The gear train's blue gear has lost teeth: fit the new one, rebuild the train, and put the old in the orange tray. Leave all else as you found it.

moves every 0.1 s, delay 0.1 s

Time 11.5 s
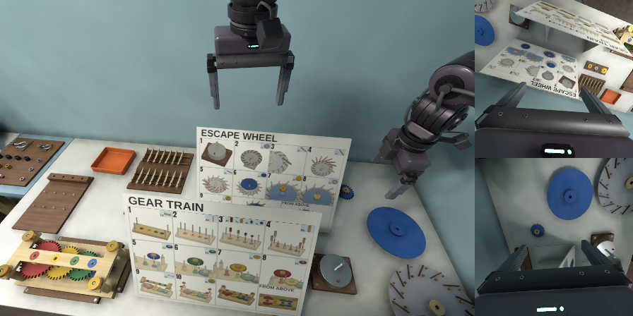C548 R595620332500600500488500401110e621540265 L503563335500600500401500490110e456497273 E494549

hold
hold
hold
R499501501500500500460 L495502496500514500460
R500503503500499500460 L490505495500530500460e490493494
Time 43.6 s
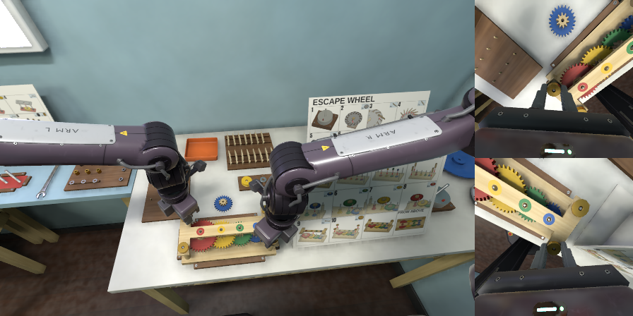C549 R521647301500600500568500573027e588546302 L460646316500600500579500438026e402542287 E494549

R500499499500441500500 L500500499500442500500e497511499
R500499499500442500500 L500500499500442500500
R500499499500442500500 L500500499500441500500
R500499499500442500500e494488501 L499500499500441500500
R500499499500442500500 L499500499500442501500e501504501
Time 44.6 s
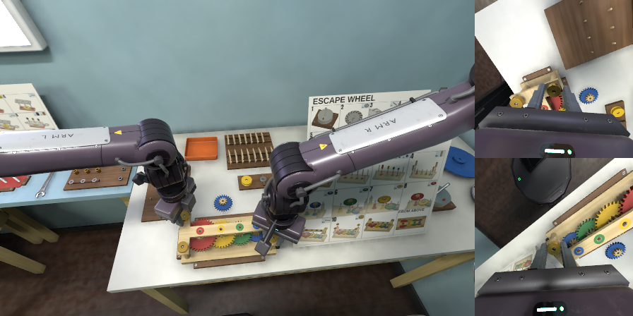C549 R521646301500600500410500544027e583535303 L460646316500600500537500593036e399549286 E494549

R501500499500556500500 L501499498500557500500
R501500499500558500500 L500499499500558500500
R500500499500559500500e504510500 L500499499500558500500e506487502
R500499499500559500500 L500499499500559500500
R500499499500558500500 L500499499500558500500
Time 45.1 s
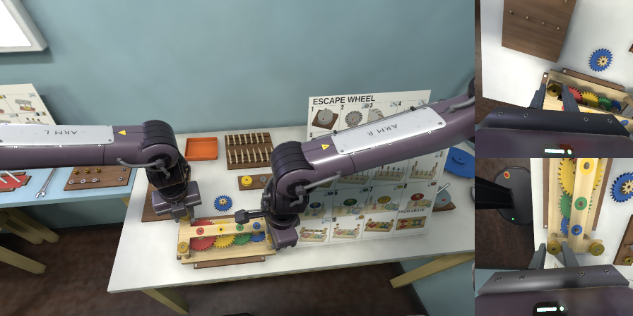C549 R521646301500600500488500599032e586541302 L460646316499600500598501520031e401543287 E494549

R500499499500558500500 L500499499500558499500e508488502
R500500499500558500500 L500499499500559499500
R500500499500558499500e500507501 L500499499500558500500
R499499499500559499500 L500499499500558500500
R500499499500558500500 L500500499500558500500
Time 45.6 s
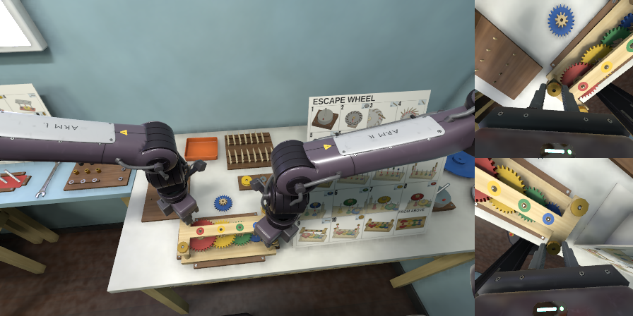C549 R521646301500600500583500556032e588547302 L460646316500600500562500421031e405536288 E494549

R500500499500558500500 L500500498500558500500e507494501
R500500499500555499488e501506500 L500499499500555500488e503497500
R500499498500536499500 L499499499500536500500
R499499499501511500500 L499499499500512500500
R499500499501480500500 L500499499500480500500
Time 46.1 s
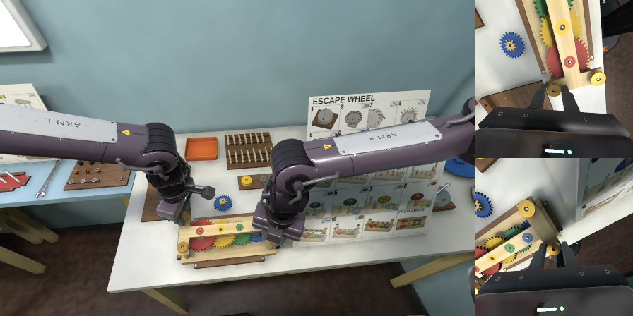C549 R521646301500600499593500463032e589550301 L460646316499600500470500405031e407532288 E494549

R500499499500455500500 L500499499500454500500
R500499499500444500500e498492501 L500499499500444500500
R500499499500442500500 L500499499500442500500
R500499499500441500500e496490501 L500499499501441500500e494513500
R500499499500441500490 L500499499501441500490
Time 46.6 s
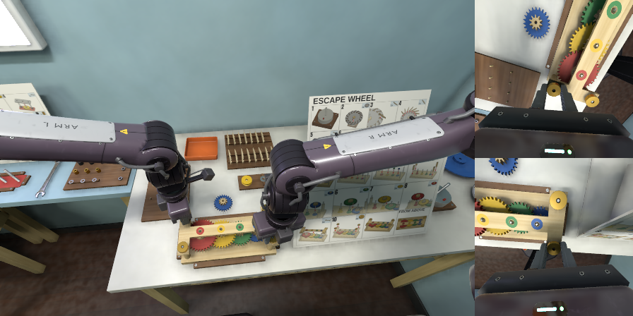C549 R521645301500600500593500537027e588547302 L460645316499600500544500410026e404538287 E494549

R500499499500442500500 L500499499500442500500
R500499499500442500500e496490501 L500499499500442500500
R500499499500442500500 L500499500501442500500e496511499
R500499499500442500500 L500499500501442500500
R500499499499441500500 L500499499500441500500
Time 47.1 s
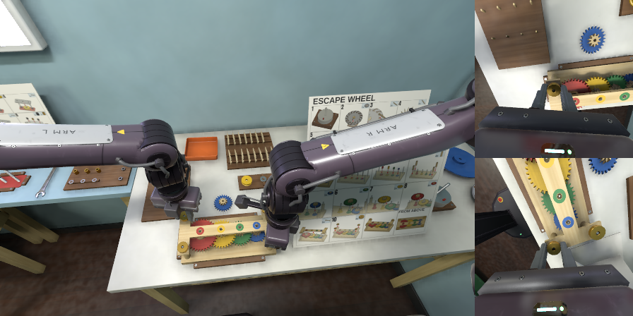C549 R521646301500600500508500600026e586542302 L460645316500600500600500500026e401545286 E494549

R500499499499441500500e496489500 L500499499500441500500e497510501
R500499499500442500500 L500499499500442500500
R500499499500446500510 L500499499500446500510e502502501
R500499499500464500506 L499499499500464500506e504494502
R500499499500488500500 L499500499500488500500
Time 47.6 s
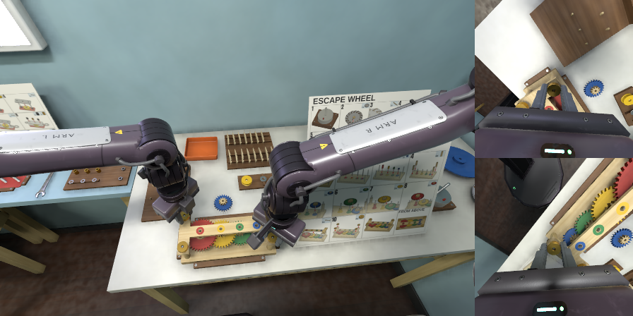C549 R521646301500600500416500554026e583536303 L461645316500600500547500588026e399549286 E494549

R500499499500520500500 L500500499500520500500
R500499499500546500500 L500499498500546500500
R501500499500556500500 L500499498500556500500
R501500499500558500500e505509499 L501499499500558500500e507487503
R500499499500558500500 L501499499500559500500
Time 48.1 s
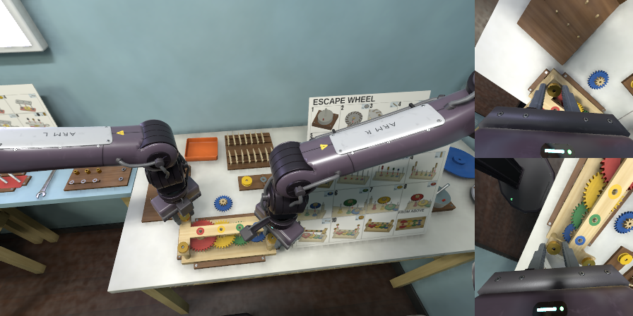C549 R521646301500600500446500584032e585540302 L460646316500600500580500560032e400546286 E494549

R500499499500558500500 L500499499500559500500
R500500499500559500500 L499499498500558500500e507487502
R500500499500559500500 L500500499500558500500
R500499498500558499500e502509500 L500499499500558500500
R500499498500558499500 L500499499500558500500e507485501
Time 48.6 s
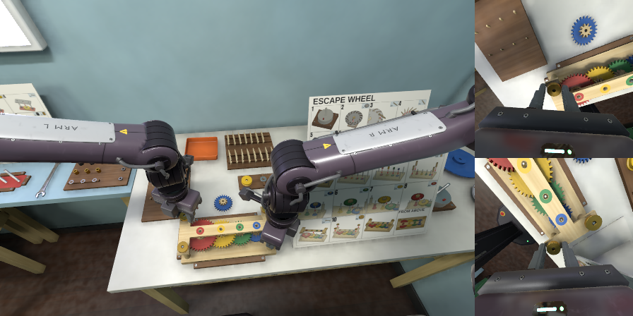C549 R521646301500600500552501586032e588545302 L460646316499600500589500455032e404538287 E494549

R499499499501558500500 L500499499500559499500
R500500499501558500500 L500499499500558499500
R500500499500559500500e502508500 L500500499500558500500e504497501
R500499499500555500487 L500499499500555500487e501501501
R500499499500536500500 L500499499500536500500
